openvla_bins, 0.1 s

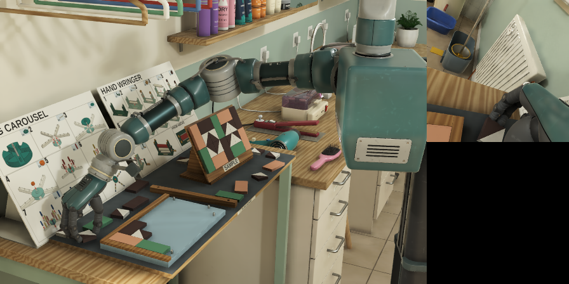R -304 216 1433, -2 94 33, -76 20 -62, 31, tips 16 17 124, 24 64 125, 6 64 125, -9 40 62, -21 40 56. Base. Camera 1609, 1 -94 -34

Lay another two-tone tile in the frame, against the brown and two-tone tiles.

137 117 126 128 122 126 44 128 128 128 128 128 128 128 128 128 128 128 127 128 128 128 128 128 128
